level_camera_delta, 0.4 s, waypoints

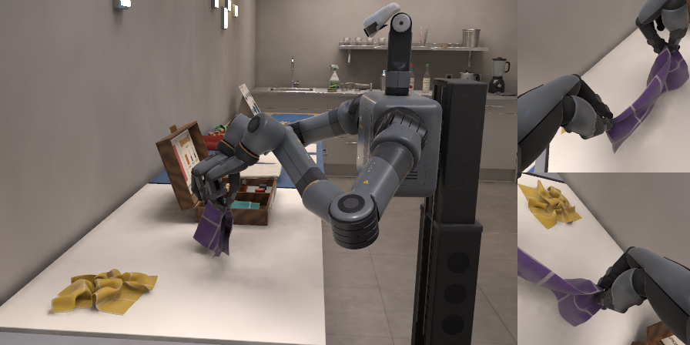R -141 432 1626, -1 100 -1, -96 -1 -27, 0, tips 15 37 124, 24 50 125, 6 49 124, -14 42 56. L -83 399 1440, 1 100 2, 99 -1 -13, 0, tips 17 -38 124, 24 -51 125, 6 -49 124, -14 -43 56. Base. Camera 1415, 0 21 98, 100 -1 0

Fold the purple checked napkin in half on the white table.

R543487518499517500500t505527489i499484494m500489494r500500500 L500500500500501500500t504473488i499515494m500510494r500500500 B500500500
